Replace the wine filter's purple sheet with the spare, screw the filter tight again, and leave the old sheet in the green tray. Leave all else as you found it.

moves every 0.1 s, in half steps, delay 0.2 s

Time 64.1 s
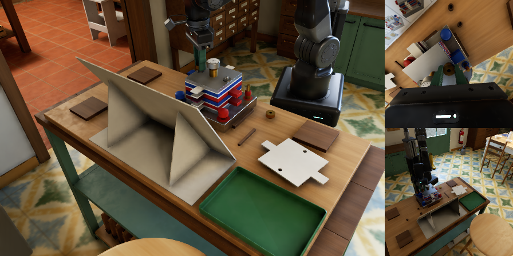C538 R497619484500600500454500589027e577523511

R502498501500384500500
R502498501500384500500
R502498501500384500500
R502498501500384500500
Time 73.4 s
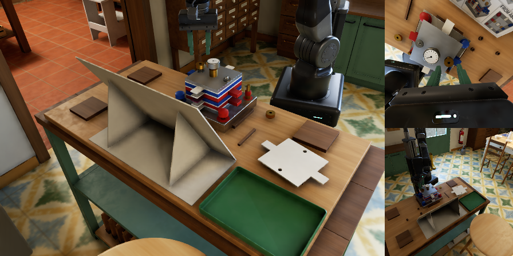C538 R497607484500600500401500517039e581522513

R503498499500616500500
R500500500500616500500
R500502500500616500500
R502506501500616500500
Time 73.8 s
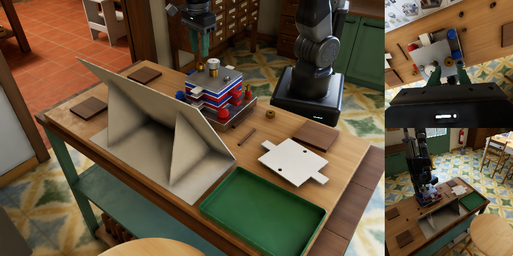C538 R497607484500600500448500585039e581522513

R502516501499616502500
R502528501499616502500
R502538501500616500500
R503540499500616500500
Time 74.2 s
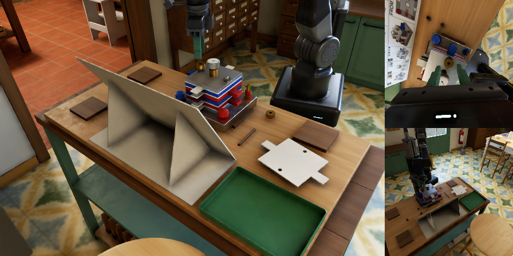C538 R497608484500600500531500595039e580522513

R503534499499616502500
R504524502499608502461
R502512501500568500500
hold
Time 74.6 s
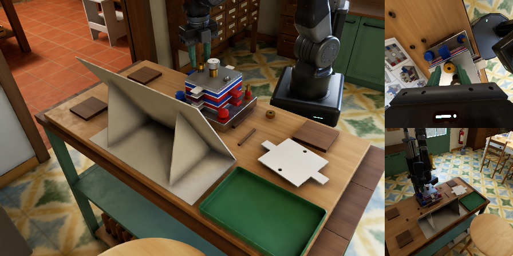C538 R497616484500600501587500549039e578522511

hold
hold
R502498501
R502498501499494502500
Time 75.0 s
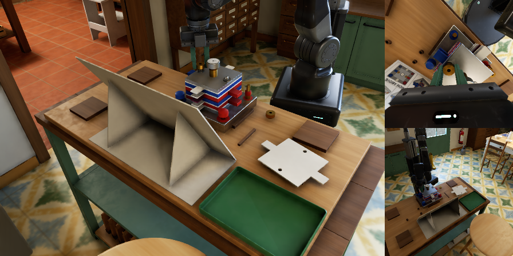C538 R497618484500600501600500510027e577523511

R502498501500458500500
R502498501500416500500
R502498501500396500500
R502498501500394500500
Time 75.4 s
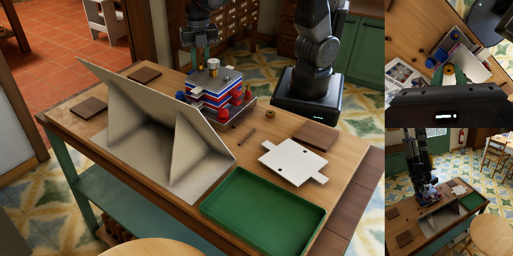C538 R497618484500600500597500522027e577523511

R502498501500394500500
R502498501500394500500
R502498501500394500500
R502498501500394500500
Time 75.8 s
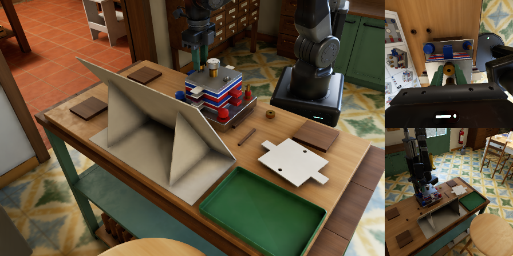C538 R497618484500600500554500584027e577523511

R502498501500394500500
R502498501500394500500
R502498501500394500500
R502498501500394500500
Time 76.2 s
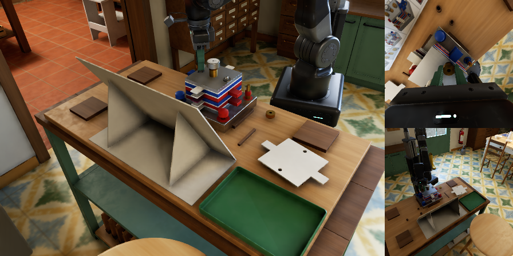C538 R497618484500600500479500598027e578523511

R502498501500394500500
R502498501500394500500
R502496501500394500500
R502492501500402500500
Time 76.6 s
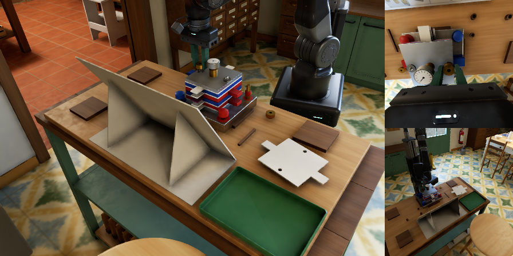C538 R497618484500600500416500554027e578523511

R502494501500438500500
R503496499500476500500
hold
hold
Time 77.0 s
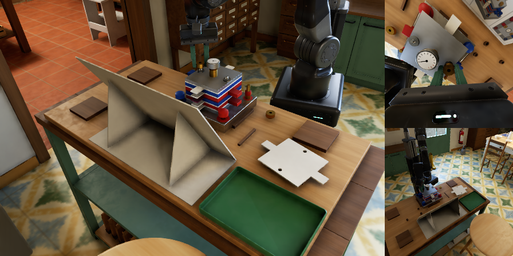C538 R497617484500600499400500492027e578523511

R502488501
R502476501
R502456501
R501444503
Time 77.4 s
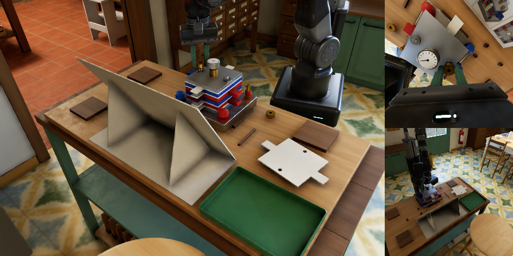C538 R497617484501600500400500490027e578522511

R498452510
R492472518
R484504537
R477530553
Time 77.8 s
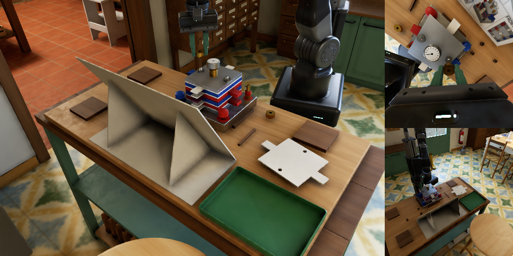C538 R497607484500600499400500490027e580522513

R470552563
R468564569
R469572570
R470574568
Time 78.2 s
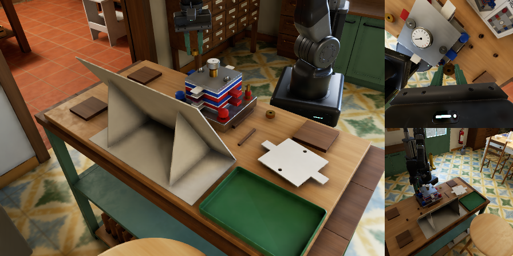C538 R492612495501600499400501490027e576522514

R472578564
R473582556
R481584542
R489582526
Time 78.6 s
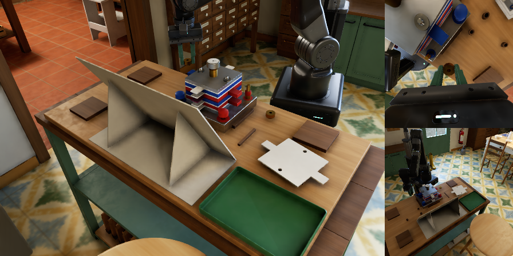C538 R485628509501600499400501490027e566526515

R497568512
R500552504
R502534501
R503522499501500503512
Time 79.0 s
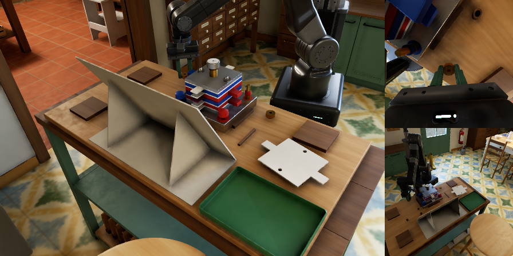C538 R482646516501600499400501490027e555531515

R503510499
R503502499500500500500
hold
hold
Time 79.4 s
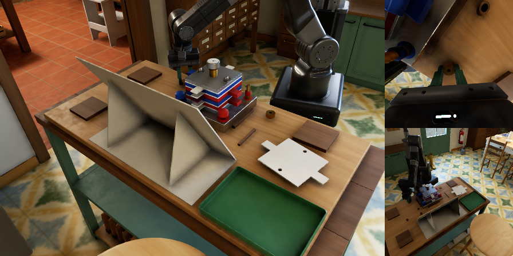C538 R482652516500600500400500490027e552532514

hold
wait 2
R500488500
R502474501500500500521
R503452499
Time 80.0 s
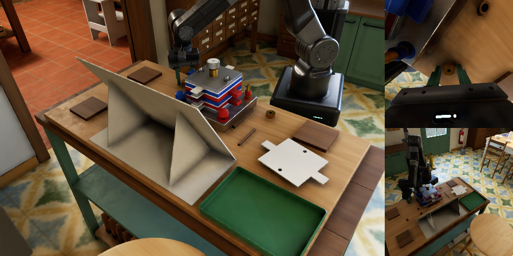C538 R482652516500600500400500490039e552532514

R504432495500504500500
R511414485500510500500
R520406474500516500500
R527406459500524500500
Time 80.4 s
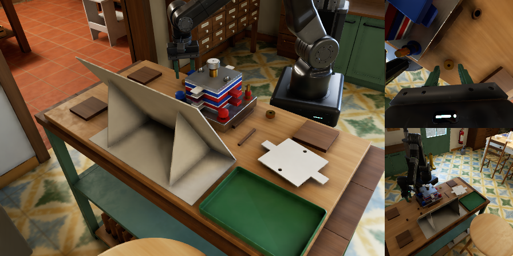C538 R482642515500600500400500491056e557529515

R533412449500530500500
R539418441500536500500
R543424436500538500500
R546432431498542499500
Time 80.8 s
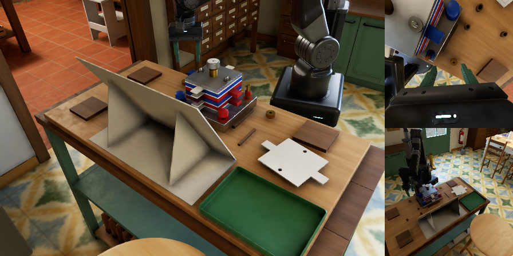C538 R487623507500600500400500508060e570524516

R548440425498544499500
R553452420501546498500
R554462421501544498500
R548486430498536499500
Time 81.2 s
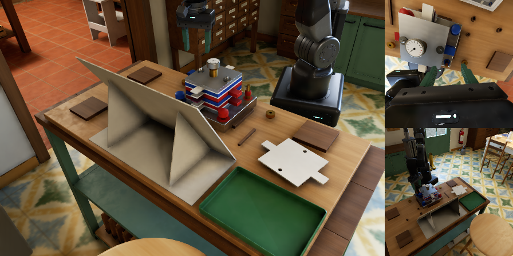C538 R496608492499600500407499538060e582521515

R538510443498528499487
R522538464498516499500
R509552484
R503546497
